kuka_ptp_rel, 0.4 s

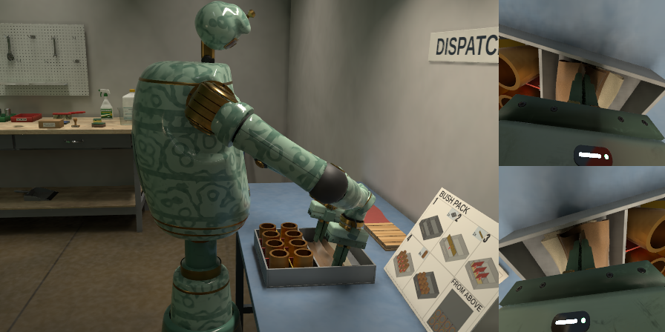R joints 61 20 -93 74 104 -92 -7, 398 -105 37, -24 0 -97, -97 -1 24, 2. L joints 41 14 -60 74 90 -118 -2, 393 93 37, -25 0 -97, 97 1 -25, 3. Torso joints 481. Base. Camera 16 -1267 634, 10 96 -24, 100 -10 1

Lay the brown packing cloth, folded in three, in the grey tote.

R: PTP_REL {A1 -0.24, A2 0.92, A3 -0.43, A4 2.51, A5 -3.52, A6 1.78, A7 1.61}
R: GRIP(0.0)
L: PTP_REL {A1 -1.05, A2 1.03, A3 -0.20, A4 2.85, A5 -2.95, A6 1.92, A7 0.17}
L: GRIP(4.1)
